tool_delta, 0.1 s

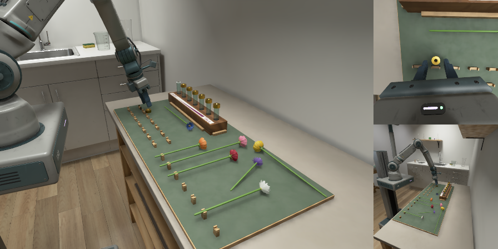R -185 393 1028, 24 96 15, 54 0 -84, 41. Base. Camera 1273, -1 44 90, 100 2 0

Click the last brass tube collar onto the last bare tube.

R497500519500500500500 B500500500
